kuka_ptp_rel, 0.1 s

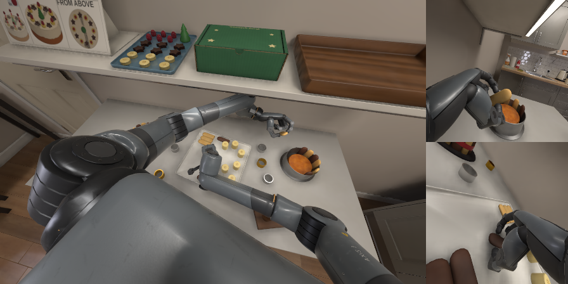R joints 40 3 -88 84 0 -66 60, 396 218 5, 14 -11 -98, 73 68 3, 19, tips 17 21 107, 26 70 109, 6 44 70, -13 41 63. L joints 45 27 -39 64 123 -54 -26, 601 -47 151, -42 -75 -51, -73 61 -30, 12, tips 17 -25 108, 26 -65 109, 6 -44 71, -13 -40 63. Torso joints 737. Base. Head 30 56. Camera 111 36 660, 48 28 -83, 50 -87 0

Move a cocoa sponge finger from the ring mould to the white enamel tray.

R: PTP_REL {A1 0.20, A2 0.27, A3 0.52, A4 1.31, A5 0.36, A6 -1.05, A7 -0.52}
L: PTP_REL {A1 -0.03, A2 0.04, A3 -0.03, A4 0.12, A5 -0.02, A6 0.06, A7 0.05}
L: GRIP(10.5)
